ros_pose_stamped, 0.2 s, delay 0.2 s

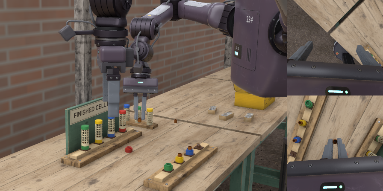R 398 -172 157, 5 29 -96, 98 -19 0, 11. L 539 279 322, 0 0 -100, 0 -100 0, 110. Base. Camera 625 1135 549, -17 -96 -24, -98 17 2
right_pose: {position: {x: 0.3984, y: -0.1719, z: 0.1572}, orientation: {x: -0.762, y: -0.631, z: -0.114, w: 0.094}}
right_gripper: {position: 0.0106}
left_pose: {position: {x: 0.5386, y: 0.2792, z: 0.3224}, orientation: {x: -1.000, y: 0.000, z: 0.001, w: 0.000}}
left_gripper: {position: 0.1100}
base: {forward: 0.0000, left: 0.0000, turn_left: 0.000}

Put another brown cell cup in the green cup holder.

right_pose: {position: {x: 0.3603, y: -0.0870, z: 0.1277}, orientation: {x: -0.810, y: -0.567, z: -0.123, w: 0.085}}
right_gripper: {position: 0.0078}
left_pose: {position: {x: 0.5386, y: 0.2797, z: 0.3223}, orientation: {x: -1.000, y: 0.000, z: 0.001, w: 0.000}}
base: {forward: 0.0000, left: 0.0001, turn_left: 0.000}
